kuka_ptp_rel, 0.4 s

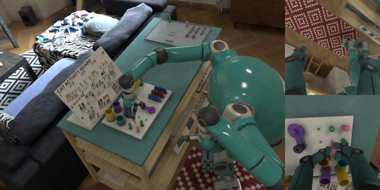R joints 125 27 -65 63 90 -98 2, 580 63 888, 3 6 -100, 47 88 7, 3, tips 0 -11 144, 12 9 146, -12 11 146. L joints 136 132 -60 135 -47 115 -46, 241 378 1007, 0 0 -100, 0 -100 0, 126, tips 0 75 145, 12 -74 147, -12 -74 147. Torso joints 327. Base. Camera 342 900 1923, 13 -68 -72, -99 -4 -14

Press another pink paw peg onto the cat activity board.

R: PTP_REL {A1 -0.46, A2 -0.07, A3 -0.13, A4 0.29, A5 -0.28, A6 0.38, A7 0.17}
R: GRIP(0.0)
